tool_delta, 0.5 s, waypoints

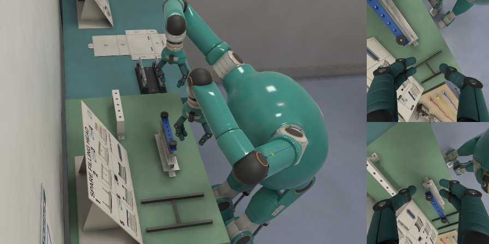R 38 975 1365, 0 100 0, 98 0 -22, 46, tips 0 -32 145, 12 30 147, -12 31 147. L 113 976 1053, 0 100 1, 91 0 -42, 46, tips 0 32 145, 12 -31 147, -12 -31 147. Base. Camera 1202, 6 65 76, 100 -8 0

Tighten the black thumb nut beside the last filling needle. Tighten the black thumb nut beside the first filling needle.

done
